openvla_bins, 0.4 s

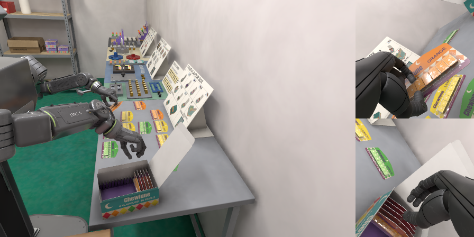R -150 126 776, 8 92 38, 92 -21 33, 15, tips 12 26 104, 19 53 105, 5 53 105, -9 34 53, -19 33 47. L -329 -62 1160, 37 85 36, -87 19 46, 9, tips 15 -24 91, 15 -52 92, 5 -38 52, -8 -35 48, -18 -34 43. Base. Camera 643, 6 -87 -49

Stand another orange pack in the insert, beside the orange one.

102 55 159 144 124 136 41 128 129 128 128 127 128 128 128 128 128 128 129 128 128 130 161 143 73 102 165 65 0 127 128 128 128 129 128 128 128 128 128 128 128 128 127 127 128 128 128
